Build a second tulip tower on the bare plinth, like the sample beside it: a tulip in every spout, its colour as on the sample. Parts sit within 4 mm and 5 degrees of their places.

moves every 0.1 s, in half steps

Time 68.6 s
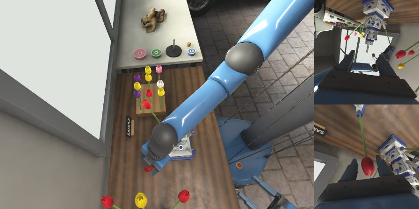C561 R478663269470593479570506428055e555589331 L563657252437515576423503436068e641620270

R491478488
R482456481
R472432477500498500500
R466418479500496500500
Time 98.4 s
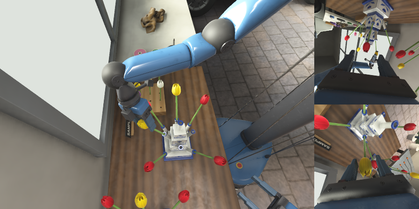C561 R478637301525592471581463455054e538580347 L563657252437515576423503436068e641620270

R496486500
R485464499
R472442505
R462426513501500502500
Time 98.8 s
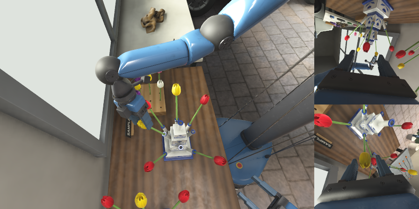C561 R475630301525592471581463454054e535576347 L563657252437515576423503436068e641620270

R459430527500500504500
R462450540500500506500
R467476560502500510500
R469502581503500514500
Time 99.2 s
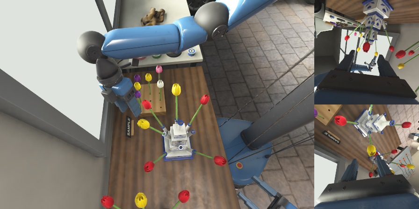C561 R466619309520594471583468454054e530571351 L563657252437515576423503436068e641620270

R476528593503500514500
R482544593503498514500
R486554591503498514497
R490558590503500514500
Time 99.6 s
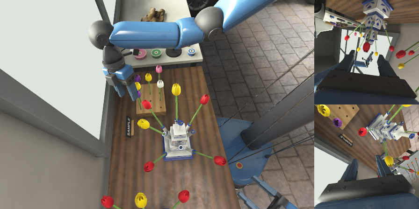C561 R462627330511596473586478455054e533580361 L563657252437515576423503436068e641620270

R492562589504500516500
R491564587504500516500
R492564585504500516497
R495564586502500516500
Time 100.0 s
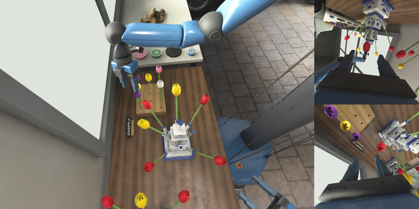C561 R459641349500597476588489454048e539589370 L563657252437515576423503436068e641620270

R498566584502500516497
R500566582504498516500
R499560569503498514500
R498550550502500510500
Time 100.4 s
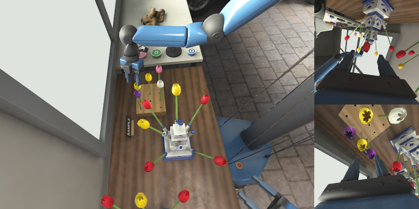C561 R459656366489597477589499455045e545596377 L563657252437515576423503436068e641620270

R498534529
R500514511
hold
R500498500
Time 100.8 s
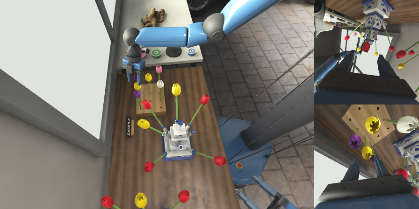C561 R459660370487596477589501455045e546596379 L563657252437515576423503436068e641620270

hold
R502510499501500502500
R504532500501500504500
R504546500501500504497
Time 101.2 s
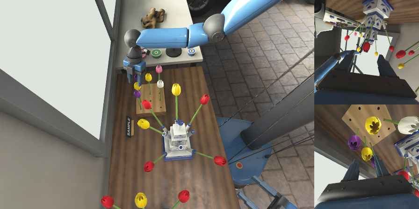C561 R459663370486596478589503455045e547597379 L563657252437515576423503436068e641620270

R503548501
R502542499
R500532500
R500518500500500500497
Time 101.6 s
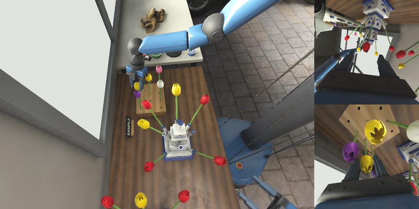C561 R459673370485596478589504455042e545596379 L563657252437515576423503436068e641620270

R500506500
R502500499500500500497
hold
R501500502500500500497
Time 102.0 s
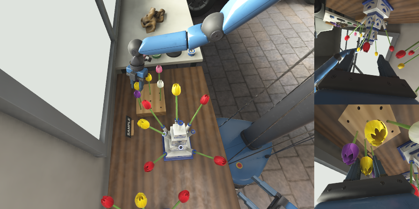C561 R459674370485596478589504455036e545595379 L563657252437515576423503436068e641620270

hold
R500500500
R500500500500500500497
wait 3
R502500499500500500497
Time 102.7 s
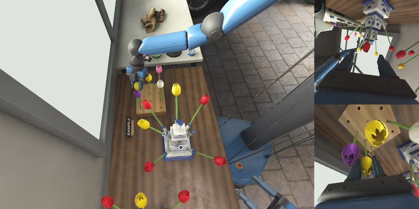C561 R459674370485596478589504455033e545595379 L563657252437515576423503436068e641620270

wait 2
R500500500
hold
R500500500500500500497
R500488500
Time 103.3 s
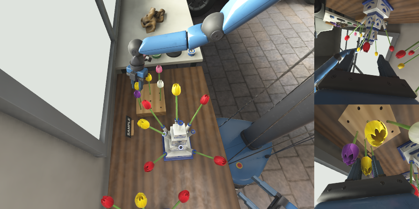C561 R459674370485596478589504455031e545595379 L563657252437515576423503436068e641620270

R500470500
R500452500
R502438499
R507442497
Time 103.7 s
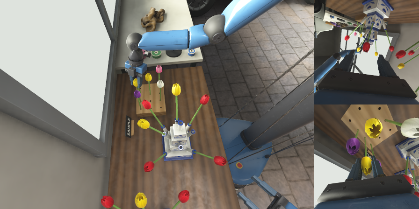C561 R459664370485596478589504455030e548598379 L563657252437515576423503436068e641620270

R518458491501500502500
R537466484503500501500
R560468472503500503500
R579466465504502505500
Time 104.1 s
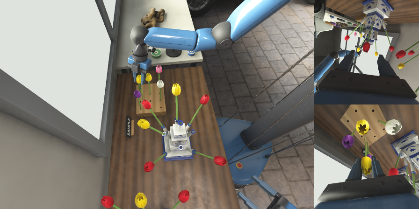C561 R467655367483596480589506455030e557605377 L562657252437515576423503436068e641620270

R591468463506502504500
R595470463508500505500
R597474467510502505500
R599476474512504504500
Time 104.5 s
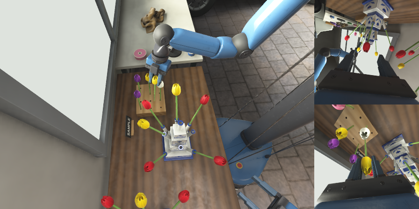C561 R488649359478597486588513454030e577615373 L563657252437515576423503436068e641620270

R600478482516504502500
R600478481514504503500
R595474469511504506500
R587468453505502509500
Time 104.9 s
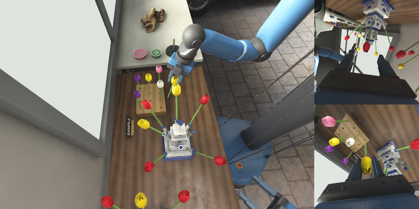C561 R509643355474596497585521453030e596619373 L563657252437515576423503436068e641620270

R577464440499498509500
R567462429495496510500
R560460423494496511500
R559458419490496513500
